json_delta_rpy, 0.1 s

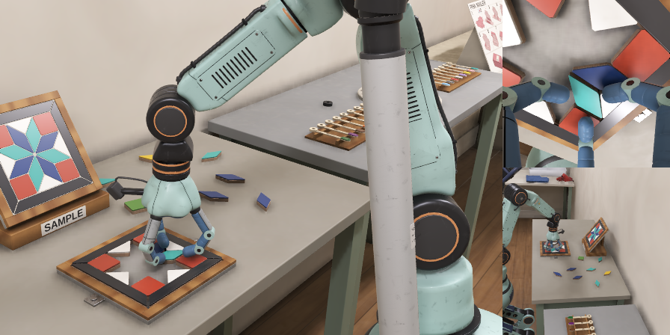R 310 212 19, 0 1 -100, 10 -99 -1, 39, tips 0 -28 132, 24 13 132, -24 13 133. Base. Camera -327 895 597, 53 -75 -40, -80 -59 5

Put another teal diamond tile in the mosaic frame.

{"arm": {"position": {"x": 0.0, "y": 0.0, "z": 4.0}, "grip": 0.28}}
